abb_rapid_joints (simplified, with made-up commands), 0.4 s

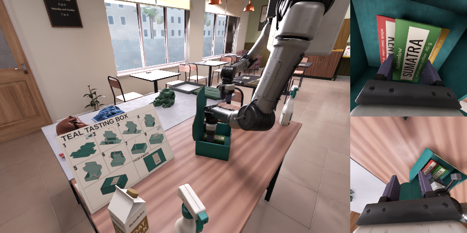R joints 25 46 -73 127 36 -89 31, 267 -174 243, 0 0 -100, -69 72 0, 45. L joints 8 8 -53 79 14 -79 53, 303 29 58, -5 0 -100, -6 100 0, 62. Torso joints 721. Base. Camera 165 884 613, 36 -82 -44, -92 -39 -3
T_ROB_R: MoveAbsJ [24.5,46.1,-73.4,127.4,35.7,-88.7,31.2], v10, fine, tool0;
T_ROB_R: g_MoveTo 44.5;
T_ROB_L: MoveAbsJ [7.6,8.3,-53.0,79.0,13.7,-79.2,53.3], v10, fine, tool0;
T_ROB_L: g_MoveTo 62.5;
Set_torso [720.5];
Set_base [0.0,0.0,0.0];

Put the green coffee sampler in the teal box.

T_ROB_L: MoveAbsJ [8.0,7.1,-53.0,73.9,13.5,-75.2,52.4], v60, fine, tool0;
T_ROB_L: g_MoveTo 77.5;
